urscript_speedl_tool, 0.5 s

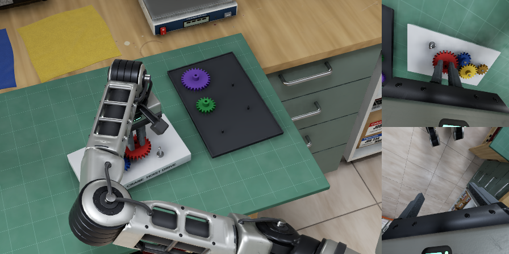R 556 809 595, 0 100 0, -87 0 49, 110. L -118 1018 729, 0 100 0, -85 0 -53, 14. Base. Camera 1088, 0 80 60, 100 0 0

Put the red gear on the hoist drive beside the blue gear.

speedl(in_tool([0.000, 0.000, 0.000, 0.00, 0.00, 0.00]), a=5) # right
rq_move(0) # right
speedl(in_tool([0.000, 0.000, 0.022, 0.00, 0.00, 0.00]), a=5) # left
rq_move(255) # left
set_base([0.000, 0.000, 0.000])
